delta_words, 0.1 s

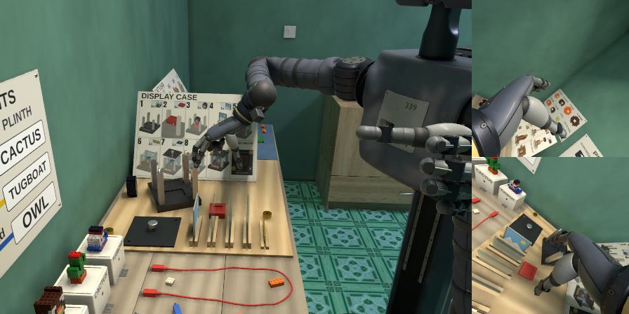R -36 436 950, -4 100 0, -100 -4 -3, 96, tips 15 -12 123, 23 106 124, 6 106 125, -10 40 66, -21 39 60. L 155 127 336, -98 -14 -12, -15 21 97, 96, tips 15 12 123, 21 -106 124, 4 -106 125, -13 -107 122, -28 -104 102. Base. Camera 608, 1 40 92, 100 -3 0

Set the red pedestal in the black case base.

R down 7 close 3t500507501i500490501m500493500r500500500l500500501 L right 0 B500500500
